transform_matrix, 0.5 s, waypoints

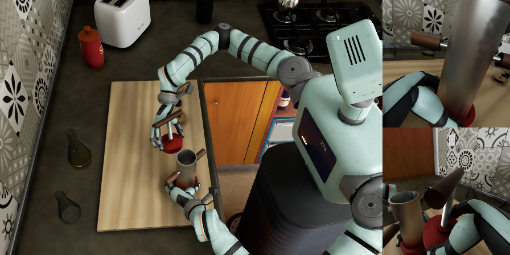R 488 -146 1048, -30 63 -72, 90 43 0, 63, tips 13 4 105, 18 79 106, 3 80 105. L 467 -50 947, -35 -76 -54, -91 42 0, 71, tips 13 5 105, 19 -78 106, 4 -79 106. Base. Camera 595 449 1868, -17 -60 -78, -97 22 4
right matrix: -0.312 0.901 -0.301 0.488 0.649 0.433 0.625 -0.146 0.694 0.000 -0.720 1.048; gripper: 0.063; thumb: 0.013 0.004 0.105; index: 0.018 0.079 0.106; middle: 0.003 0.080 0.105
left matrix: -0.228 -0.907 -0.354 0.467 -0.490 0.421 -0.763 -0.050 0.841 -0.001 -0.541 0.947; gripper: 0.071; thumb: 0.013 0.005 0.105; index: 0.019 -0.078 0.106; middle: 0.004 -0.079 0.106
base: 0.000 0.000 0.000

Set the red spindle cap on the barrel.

right matrix: -0.537 0.666 -0.517 0.475 0.479 0.746 0.464 -0.093 0.695 0.001 -0.719 1.128; gripper: 0.048; thumb: 0.015 0.033 0.101; index: 0.017 0.063 0.107; middle: 0.004 0.068 0.104
left matrix: -0.228 -0.907 -0.355 0.467 -0.489 0.422 -0.763 -0.050 0.842 0.000 -0.540 0.945; gripper: 0.056; thumb: 0.014 -0.036 0.104; index: 0.017 -0.048 0.102; middle: 0.002 -0.063 0.104
